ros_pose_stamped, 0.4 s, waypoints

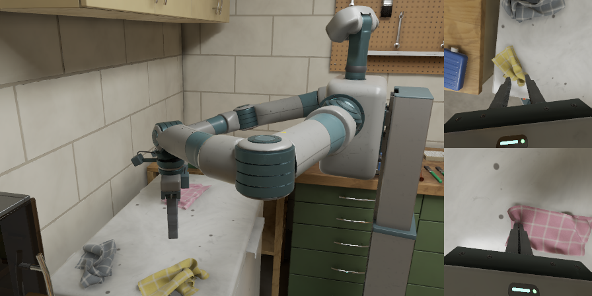R 672 92 14, 1 0 -100, 0 -100 0, 2. L 432 502 161, 0 0 -100, 50 -87 0, 39. Base. Camera -35 1243 665, 38 -87 -30, -91 -40 1
right_pose: {position: {x: 0.6724, y: 0.0915, z: 0.0138}, orientation: {x: -1.000, y: 0.000, z: -0.004, w: 0.001}}
right_gripper: {position: 0.0021}
left_pose: {position: {x: 0.4321, y: 0.5016, z: 0.1609}, orientation: {x: 0.967, y: 0.256, z: 0.000, w: 0.000}}
left_gripper: {position: 0.0393}
base: {forward: 0.0000, left: 0.0000, turn_left: 0.000}

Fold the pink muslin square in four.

right_pose: {position: {x: 0.6724, y: 0.0901, z: 0.0165}, orientation: {x: -1.000, y: 0.000, z: -0.001, w: 0.009}}
right_gripper: {position: 0.0025}
left_pose: {position: {x: 0.4325, y: 0.5015, z: 0.1607}, orientation: {x: 0.967, y: 0.256, z: 0.000, w: 0.000}}
base: {forward: 0.0000, left: -0.0001, turn_left: 0.000}
